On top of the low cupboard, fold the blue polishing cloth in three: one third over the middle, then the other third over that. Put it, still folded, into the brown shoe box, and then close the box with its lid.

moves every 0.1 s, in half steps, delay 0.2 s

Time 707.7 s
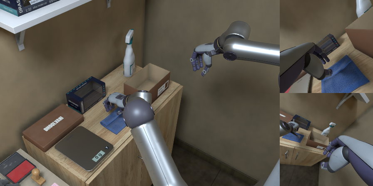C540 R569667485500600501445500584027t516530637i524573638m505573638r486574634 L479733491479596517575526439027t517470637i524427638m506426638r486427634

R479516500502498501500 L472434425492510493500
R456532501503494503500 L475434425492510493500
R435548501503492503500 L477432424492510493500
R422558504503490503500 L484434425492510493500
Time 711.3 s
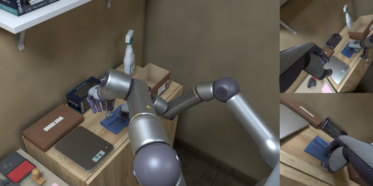C540 R492748484487599510423483561015t517538634i524568637m506570637r486571634 L477676429500600500555500416027t517470637i524427638m506426638r486427634

Rt502511496i499492497m500494499r500495500
Rt502511496i499491497m500495500r500495500
Rt502512495i499490497r500496500
Rt503518491i499486495m500493498r500496500
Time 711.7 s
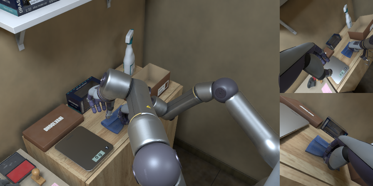C540 R491749485486598512423482561000t518551631i523562635m506564635r487567634 L476676429500600500555500416027t517470637i524427638m506426638r486427634

Rt503520490i499485494m500492498
Rt503521489i499484493m500491497r500497500
Rt503522488m500491497
R503518497i499483493m500490497r500498500
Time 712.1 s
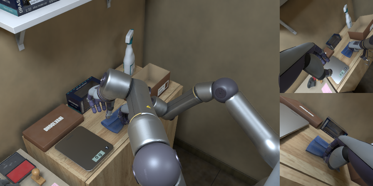C540 R491748485485598512423481561000t517551632i523561635m506563635r487563634 L476676429500600500555500416027t517470637i524427638m506426638r486427634

Rt504522488
hold
Ri499483493r500498500
Rm500490496
Rt504522488
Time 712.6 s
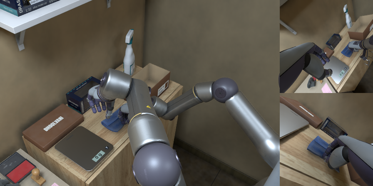C540 R491748485485598512423481561000t517553631i523560636m506563636r487561634 L476676429500600500555500416027t517470637i524427638m505426638r486427634

Ri499482492
hold
R504510495m500489496
R504492495r500499499
R512482489t504522488
R527482481t504523488i498481491r500499500
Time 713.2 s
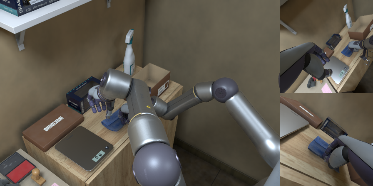C540 R492748484486598512423482561000t517553631i523560637m505562636r487560634 L476676429500600500555500416027t517470637i524427638m505426638r486427634

R534482477498500499500m500490495r500499500
R530480478497500497500i498480491m500489495
R515478489495500493500t504523487r500499500
R495478506494500492500r500499500
